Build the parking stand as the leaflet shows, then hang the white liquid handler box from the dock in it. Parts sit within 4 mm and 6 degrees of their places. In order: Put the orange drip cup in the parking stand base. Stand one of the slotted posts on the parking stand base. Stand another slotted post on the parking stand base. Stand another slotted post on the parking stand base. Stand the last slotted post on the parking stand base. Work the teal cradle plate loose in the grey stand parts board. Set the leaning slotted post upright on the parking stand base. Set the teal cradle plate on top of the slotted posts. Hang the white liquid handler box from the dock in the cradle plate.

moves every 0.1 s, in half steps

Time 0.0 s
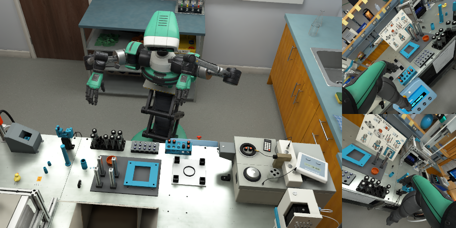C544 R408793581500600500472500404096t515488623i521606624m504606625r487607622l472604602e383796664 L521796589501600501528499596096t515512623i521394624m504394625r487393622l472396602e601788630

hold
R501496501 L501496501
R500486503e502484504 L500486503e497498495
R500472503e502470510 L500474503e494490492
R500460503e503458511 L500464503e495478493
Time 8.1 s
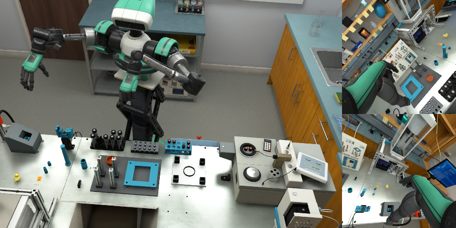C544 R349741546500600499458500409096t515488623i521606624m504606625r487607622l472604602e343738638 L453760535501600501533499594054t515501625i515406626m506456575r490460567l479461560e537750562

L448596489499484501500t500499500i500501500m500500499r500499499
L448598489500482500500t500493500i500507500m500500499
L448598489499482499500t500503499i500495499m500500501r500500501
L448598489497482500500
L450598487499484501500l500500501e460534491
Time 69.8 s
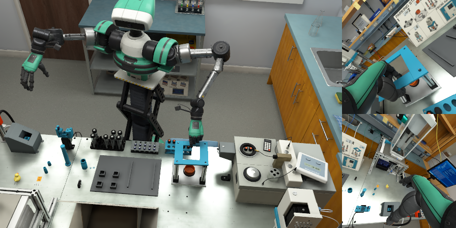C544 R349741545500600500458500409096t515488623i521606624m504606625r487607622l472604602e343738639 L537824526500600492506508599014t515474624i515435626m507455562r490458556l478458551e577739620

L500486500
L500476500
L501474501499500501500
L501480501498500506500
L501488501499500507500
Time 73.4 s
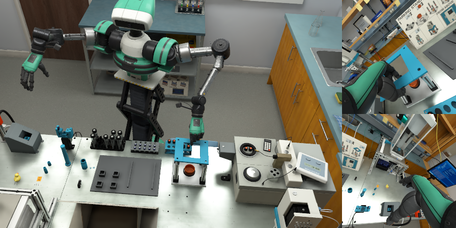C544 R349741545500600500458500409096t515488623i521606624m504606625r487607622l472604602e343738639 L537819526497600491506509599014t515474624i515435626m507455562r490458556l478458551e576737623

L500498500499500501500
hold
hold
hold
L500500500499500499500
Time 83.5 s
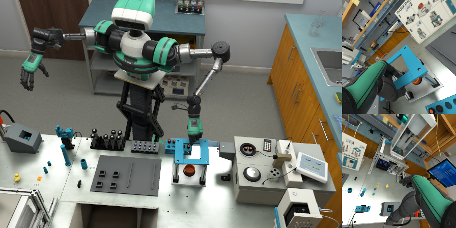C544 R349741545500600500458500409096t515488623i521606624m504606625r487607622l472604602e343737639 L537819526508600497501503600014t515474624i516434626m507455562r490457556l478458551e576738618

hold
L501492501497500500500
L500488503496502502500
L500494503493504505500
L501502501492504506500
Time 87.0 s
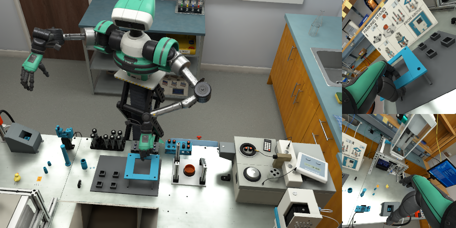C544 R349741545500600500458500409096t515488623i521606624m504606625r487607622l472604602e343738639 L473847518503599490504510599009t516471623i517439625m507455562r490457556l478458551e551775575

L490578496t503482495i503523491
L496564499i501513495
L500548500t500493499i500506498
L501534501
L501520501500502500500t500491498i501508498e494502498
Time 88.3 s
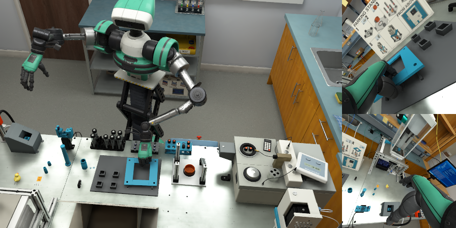C544 R348741546500600500458500409096t515488623i521606624m504606625r487607622l472604602e343737639 L472862518503599489504511599000t517462622i518449623m506455562r490457556l478458551e546782574

hold
L501502501
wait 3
Lt500494498i500506497
Lt499500500i500501500
Lt500501500i500499500
Lt500501500i500499500
Lt500502500i500498500
Lt500503500i500498500
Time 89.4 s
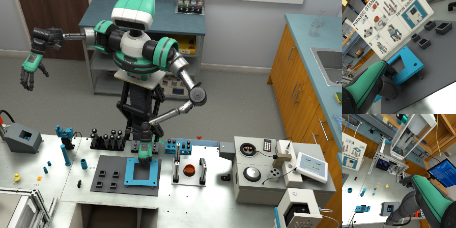C544 R349741546500600500458500409096t515488623i521606624m504606625r487607622l472604602e343737639 L472862518503599489504510599000t517464622i517447624m507455562r490457556l478458551e546782574

Lt499512501i499486501m500501505r500502503l500501503
Lt498522502i498480501r500503504
Lt498530501i498478501m500501507r500502507l501502506
Lt498530501i499486501m500500506l501501504
Lt498526499m500500506r500500504l500500503
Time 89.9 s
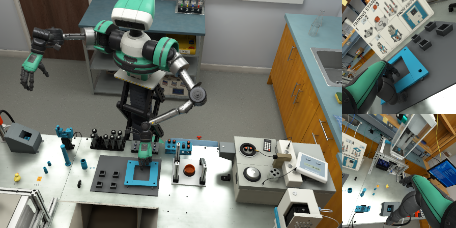C544 R348741546500600499458500409096t515488623i521606624m504606625r487607622l472604602e343737639 L472862518503599490504510599035t515489624i515421625m507456571r490460563l479460557e546782574

Lt499519499l500500502
L502500504i500499500r500500502
L502484504t500510499
L503458500500498500500t499504500l500501501
L504434498500496500500t500488502
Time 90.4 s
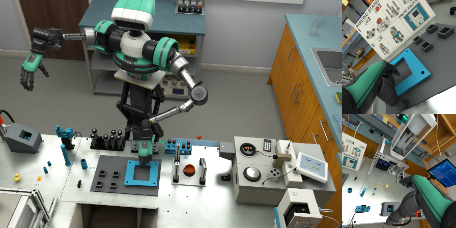C544 R349741545500600500458500409096t515488623i521606624m504606625r487607622l472604602e343737639 L473856518503599490503509599051t514504623i515420626m507456574r490460566l478461559e548780574

L513418498500492500500t500484502
L522406496499488501500t501487501
L528396496501486501500
L531394495501484501500t500497500
L532394494501482501500
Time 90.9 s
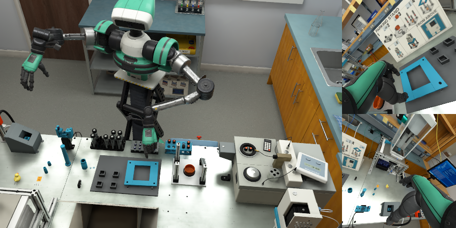C544 R349741546500600500458500409096t515488623i521606624m504606625r487607622l472604602e343737639 L479830517503600490491510599035t515488625i515419626m507456574r490460566l478461559e555771576

L534394492501480501500e519458506
L542406492501476501500
L555432490501470501500
L564460488503464503500
L567482488503462503500
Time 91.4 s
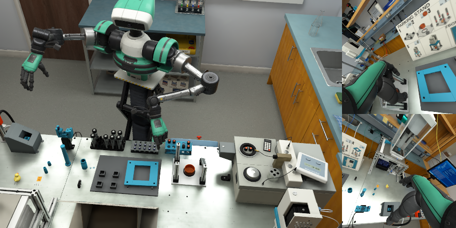C544 R348741546500600500458500409096t515488623i521606624m504606625r487607622l472604602e343738639 L493812514503600493465508593034t515487625i515419626m507456574r490460566l478461559e560762579

L569496489503462503500
L569500486501462501500
L569500486501462501500
L567500488501462501500
L569500489501462501500
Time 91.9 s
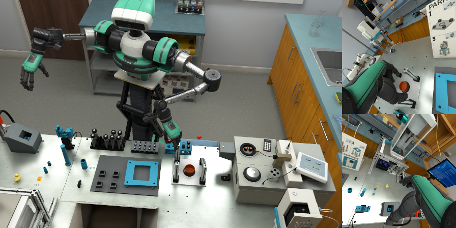C544 R348741546500600500458500409096t515488623i521606624m504606625r487607622l472604602e343738639 L512812511503600496435505575034t515487625i515419626m507456574r490460566l478461559e563760583

L567500488501464501500
L567498488501464501500
L569498489500462503500
L569500489500462503500
L567500488503462503500
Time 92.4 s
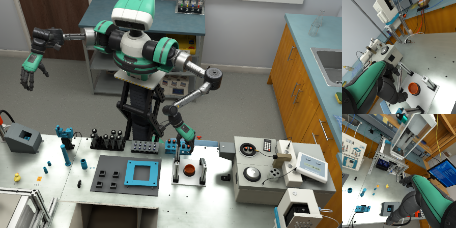C544 R349741546500600499458500409096t515488623i521606624m504606625r487607622l472604602e343738639 L530812508502600498413503548034t515487625i515419626m507456574r490460566l478461559e564759585

L567500488501464501500
L567500488501464501500
L567506490501464501500
L565520491501464501500
L556538491501470501500
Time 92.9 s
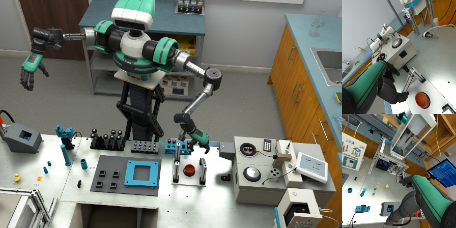C544 R349741546500600499458500409096t515488623i521606624m504606625r487607622l472604602e343738639 L548815505500600500401500517034t515487625i515419626m507456574r490460566l478461559e564760584

L539552492500478500500
L525552496500486500500
L515540498500490500500
L510524498
L506514500500498500500
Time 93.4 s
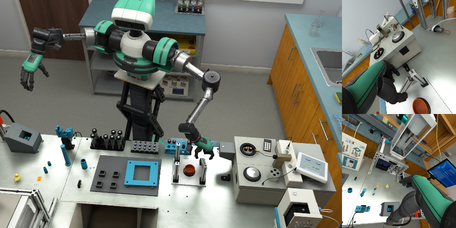C544 R349741545500600500458500409096t515488623i521606624m504606625r487607622l472604602e343738639 L553825503500600500400500506034t515487625i515419626m507456574r490460566l478461560e562763582

L503508500500498500500
hold
L500500500
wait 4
L500498500
hold
hold
hold
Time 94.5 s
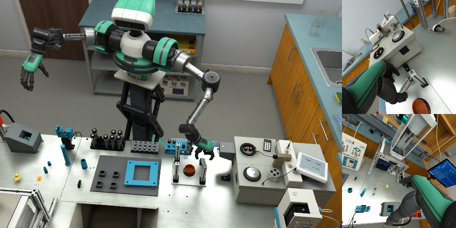C544 R349741545500600500458500409096t515488623i521606624m504606625r487607622l472604602e343738639 L553826503500600500400500506034t515487625i515419626m507456574r490460566l478461559e562763582

L501512499t500496500i499505500
L504526498
L507538498499500499500t500496500i500505500e497502497
L508542497t500496500i500506500
L507536495t500496500i500506500
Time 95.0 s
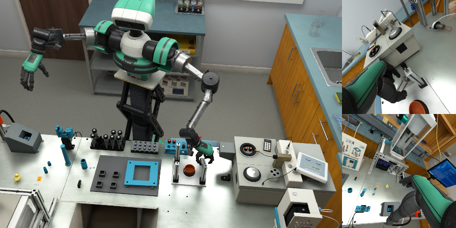C544 R349741546500600500458500409096t515488623i521606624m504606625r487607622l472604602e343738639 L555833503500600500400500505026t515482625i515426626m507456574r490460566l478461559e561764581

L504528498t500496500i500506500
L503514500t500495500i500506500
Lt500495500i500506500
Lt500495500i500506500
Lt500495500i501506500
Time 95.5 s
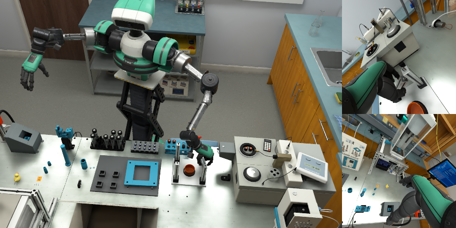C544 R349741546500600500458500409096t515488623i521606624m504606625r487607622l472604602e343738639 L555837502500600500400500505013t515475625i515436626m507456574r490460566l478461559e560765580

Lt500495500i501506500
Lt500494500i501506500
Lt500494500i500502500
Lt500496499i500505498
Lt500496498i501506497m500500498r500500498l501499498
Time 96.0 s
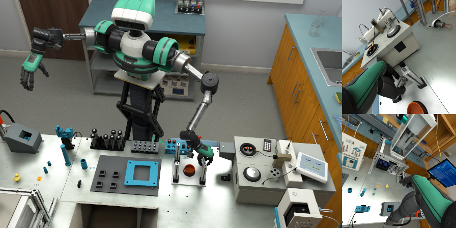C544 R348741546500600500458500409096t515488623i521606624m504606625r487607622l472604602e343738639 L555837502500600500400500505008t515471625i515440626m507456574r490460566l478461559e560765581

Lm500500497r500500497
Li501505499m500500497r500500497l501500497
Lm500500497r500500497l500500498
hold
hold
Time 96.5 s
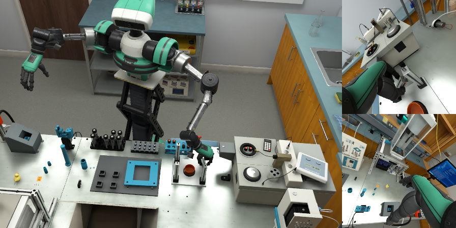C544 R349741546500600500458500409096t515488623i521606624m504606625r487607622l472604602e343738639 L555837502500600500400500505009t515472624i516440626m507456569r490460561l479461556e560765581

hold
L500488508
L501478517500502500500
L501474523
L501474525
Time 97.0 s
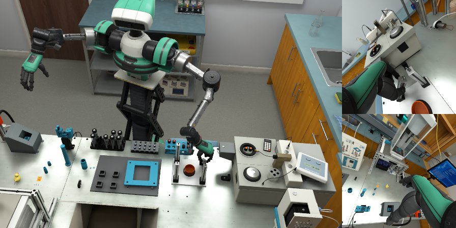C544 R349741545500600500458500409096t515488623i521606624m504606625r487607622l472604602e343738639 L555833506500600500400500506009t515472624i516440626m507456569r490460561l478461556e563763583

L502478528
L502482531
L502486531
L502488534
L502492537
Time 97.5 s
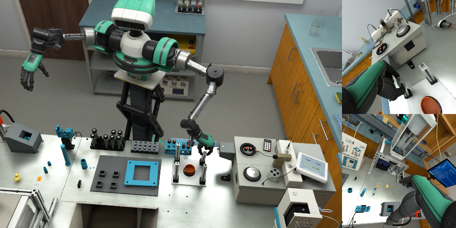C544 R348741545500600500458500409096t515488623i521606624m504606625r487607622l472604602e343738639 L556829513500600499400500506008t515472624i516441626m507456569r490460561l478461556e567758589

L502496537
L503498535
L502502534
L502504528
L501504520
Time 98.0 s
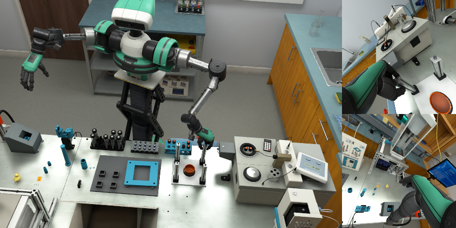C544 R349741546500600500458500409096t515488623i521606624m504606625r487607622l472604602e343738639 L556828522500600500400500506009t515472624i516440626m507456569r490460561l478461556e571753595

L501502511
L502500507
hold
hold
hold
L499506501t501491498i501508497m500500499r500499499l500499499
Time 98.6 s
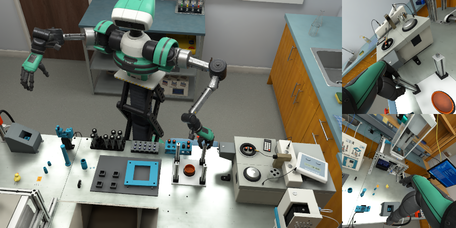C544 R349741546500600500458500409096t515488623i521606624m504606625r487607622l472604602e343738639 L557829524500600500400500506009t515472624i516441626m507456569r490460561l478460556e571752596

L499514501t502486496i502513495m500500497r500499498l501499498
L500516500t502484496i502514495r500499497l501499498
L500514500m500500497l500499498
Lm500500497r500499497l500500498
Ll500499498
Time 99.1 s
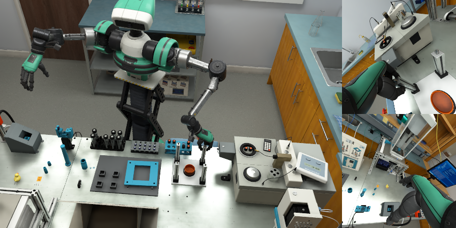C544 R349741545500600500458500409096t515488623i521606624m504606625r487607622l472604602e343738639 L557833524500600500400500506007t516471624i516441625m507455564r490458557l478459552e571753595

Lt501486496r500499498
hold
Lt501489497i502511496
L500498500t500496499i500504499
L500492500t500501500i500499500r500500501
L500478500t500501500i500499500
L500464500t500502500i500498500
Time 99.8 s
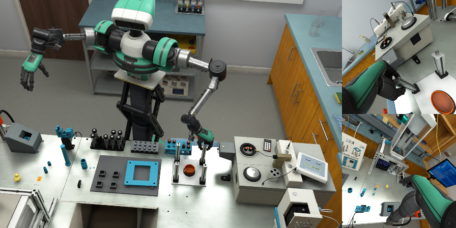C544 R349741545500600500458500409096t515488623i521606624m504606625r487607622l472604602e343738639 L557831524500600500400500506010t515472624i516439626m507456564r490458557l478458551e571753596

L499442501t500502500
L496426502t500505500i499493500m500500502r500501501l500501501
L480428501500510500500t500510500i499488500m500501505r500502504l500502504
L460442497500522500500t500514500i500484500m500501504r500501504l501502505
L445468496501530501500t500510500i500487500m500502504l500501503
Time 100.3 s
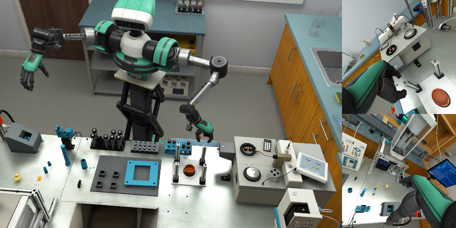C544 R349741546500600500458500409096t515488623i521606624m504606625r487607622l472604602e343738639 L552814524500600499401500514026t515483625i515426626m507457568r490459561l478460555e572749599

L435492495501534501500t500504500m499500506r500500502l500500503
L430502494500536500500t500501500r500500502
L429504496500536500500r500500502
L430504497500536500500r500500502l500500501
L432504496500536500500r500500502
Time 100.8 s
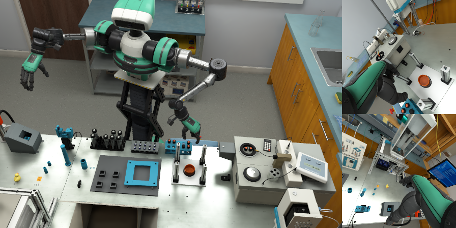C544 R349741545500600500458500409096t515488623i521606624m504606625r487607622l472604602e343738639 L536813523500600500409500542035t515488624i515419626m506457574r490459563l478460558e571752595

L432504496500536500500r500500502l501500501
L432504496500536500500
L430506497500536500500l501501501
L430508497500536500500
L432516496499536501500
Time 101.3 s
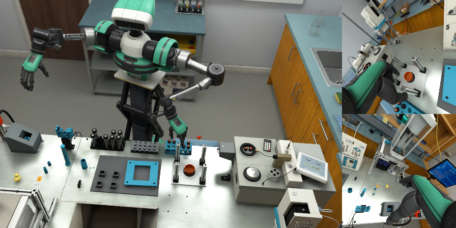C544 R349741546500600500458500409096t515488623i521606624m504606625r487607622l472604602e343738639 L516815522501600500431500572035t515488624i515419626m506457574r490459566l479461560e568756589

L432526496499536501500
L432538496500536500500
L432544496500536500500
L432550496500536500500e477524474
L432554496500536500500
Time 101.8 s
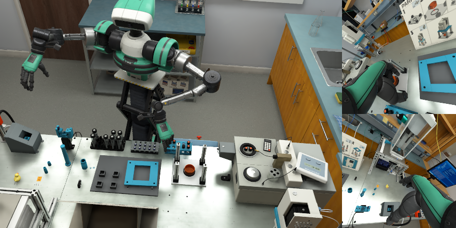C544 R349741546500600500458500409096t515488623i521606624m504606625r487607622l472604602e343737639 L497825521501600500459500591035t515488624i515419626m506457574r490459566l479461560e562764583

L432554496499536501500
L432556498499536501500
L433554497500536500500
L436554497500534500500
L445556496499530501500
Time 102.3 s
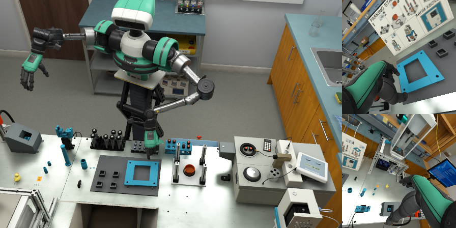C544 R349741546500600500458500409096t515488623i521606624m504606625r487607622l472604602e343737639 L480838520501600501488499599035t515488624i515419626m506457574r490459566l479461560e554772577

L459558498499522501500
L477550499499512501500
L490536499500506500500
L497524500
L500514500
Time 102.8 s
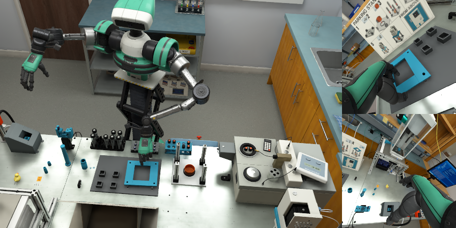C544 R349741545500600500458500409096t515488623i521606624m504606625r487607622l472604602e343737639 L472852520500600501503499600035t515488624i515419626m506457574r490459566l479461560e550778575

hold
hold
hold
L501510501t500495500i500505500
L499522501e496502496
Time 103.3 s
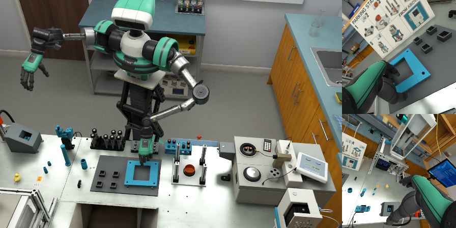C544 R349741546500600500458500409096t515488623i521606624m504606625r487607622l472604602e343737639 L473854520500600500503500600031t515485625i515422626m506457574r490459566l479461560e550779575

L499534501499500501500t500495500i500505500
L500538500t500496500i500506500
L499534501t500496500i500506500m500500501
L500522500t500496500i500507500
L500510500t500496500i500507500
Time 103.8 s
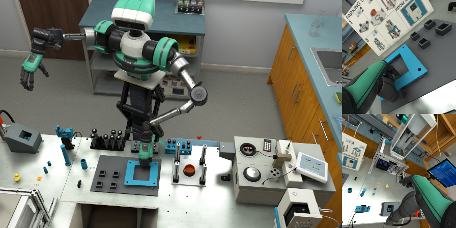C544 R349741545500600500458500409096t515488623i521606624m504606625r487607622l472604602e343738639 L472862520500600500503500600020t515479625i515430626m506457574r490459566l479461560e548782575

Lt500496500i500507500
Lt500495500i500507500
Lt500495500i500502499
Lt500497499i501507498
Lt501490497i502514496m500500498r500500498l500500498
Lt501482495i503521493m500500497r500500497l500500497
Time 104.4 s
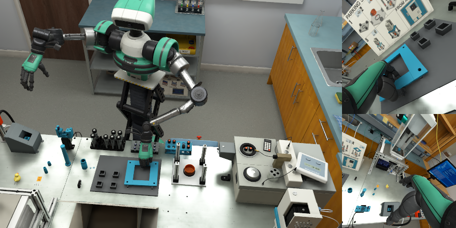C544 R349741545500600500458500409096t515488623i521606624m504606625r487607622l472604602e343738639 L472862520500600500503500600015t515476624i515435626m506457574r490459565l479461559e547782575

Lt501479494i503522492m500500497
L499496501i503521493m500500497r500500497l501500497
L499486501t502479494m500500497r500500497
L500472500m500500497l501499498
L503458500m500500497r500500497l500500498
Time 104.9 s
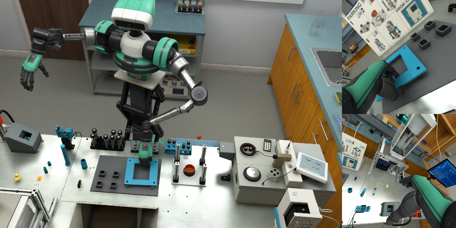C544 R349741545500600500458500409096t515488623i521606624m504606625r487607622l472604602e343738639 L472860520500600500503500600008t515471623i516440625m506456570r491460561l479461555e548781575

L503446503499500499500m500500497l500500498
L509430505497500500500t500492498m500500497r499499497l500500498
L514418505494500500500m500500497l500499498
L517408507494502500500t500493498i501508497m500500497
L517402507494502500500t501491498i501508498m500499498r500499499l500499499
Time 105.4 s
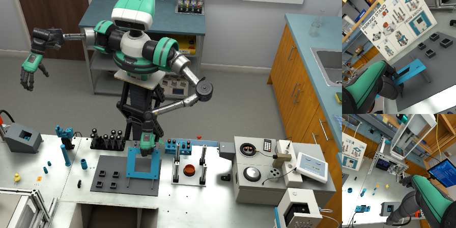C544 R348741545500600500458500409096t515488623i521606624m504606625r487607622l472604602e343738639 L475840520499600496503504600000t516461621i517450622m506456564r490459557l479460552e555773577

L520398507494502500500l500499499
L523398507494502500500t501489497i502511496r500499499
L537406506494504500500i503513494r500499499l500499500
L556422507494502500500t501489496i503514494
L578450508t500487495
